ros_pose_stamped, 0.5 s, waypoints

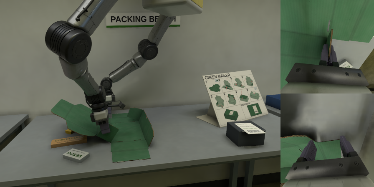R 466 -99 847, 0 0 -100, 56 -83 0, 70. L 260 204 868, -14 -10 -98, -57 82 0, 2. Base. Camera -283 890 1245, 45 -86 -24, -89 -46 -3
right_pose: {position: {x: 0.4662, y: -0.0990, z: 0.8468}, orientation: {x: 0.956, y: 0.292, z: 0.000, w: 0.002}}
right_gripper: {position: 0.0700}
left_pose: {position: {x: 0.2596, y: 0.2042, z: 0.8682}, orientation: {x: 0.295, y: -0.951, z: 0.028, w: 0.083}}
left_gripper: {position: 0.0024}
base: {forward: 0.0000, left: 0.0000, turn_left: 0.000}

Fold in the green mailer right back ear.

right_pose: {position: {x: 0.4569, y: -0.0892, z: 0.8319}, orientation: {x: 0.956, y: 0.294, z: -0.003, w: -0.004}}
left_pose: {position: {x: 0.2455, y: 0.2021, z: 0.8662}, orientation: {x: 0.292, y: -0.953, z: 0.024, w: 0.083}}
left_gripper: {position: 0.0000}
base: {forward: -0.0001, left: -0.0001, turn_left: 0.000}
